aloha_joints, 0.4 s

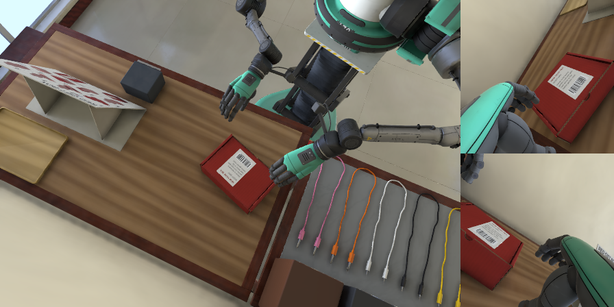R joints 15 35 -36 132 -16 -65 51, 497 -112 131, 53 2 -85, 85 5 53, 76, tips 15 2 124, 21 92 126, 4 92 126, -13 92 122, -27 91 108. L joints 104 55 -104 109 65 -45 42, 556 133 169, 8 -7 -99, -91 41 -10, 75, tips 15 -2 124, 21 -91 125, 4 -92 125, -12 -92 122, -28 -93 108. Torso joints 246. Base. Camera 866 148 975, -27 -20 -94, -66 75 3
[1.818, 0.966, -1.807, 1.908, 1.139, -0.787, 0.739, 0.78, 0.015, -0.002, 0.124, 0.021, -0.091, 0.125, 0.004, -0.092, 0.125, -0.012, -0.092, 0.122, -0.028, -0.093, 0.108, 0.262, 0.619, -0.620, 2.301, -0.272, -1.133, 0.889, 0.79, 0.015, 0.002, 0.124, 0.021, 0.092, 0.126, 0.004, 0.092, 0.126, -0.013, 0.092, 0.122, -0.027, 0.091, 0.108, 0.246, 0.000, 0.000, 0.000]

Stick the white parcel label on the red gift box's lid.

[1.851, 1.213, -1.804, 2.070, 1.032, -0.795, 0.776, 0.78, 0.015, -0.002, 0.124, 0.021, -0.092, 0.125, 0.004, -0.092, 0.125, -0.013, -0.092, 0.122, -0.028, -0.094, 0.108, 0.335, 0.819, -0.408, 2.356, 0.222, -1.177, 0.754, 0.79, 0.015, 0.001, 0.124, 0.021, 0.092, 0.126, 0.004, 0.092, 0.126, -0.013, 0.092, 0.122, -0.027, 0.094, 0.107, 0.246, 0.000, 0.000, 0.000]
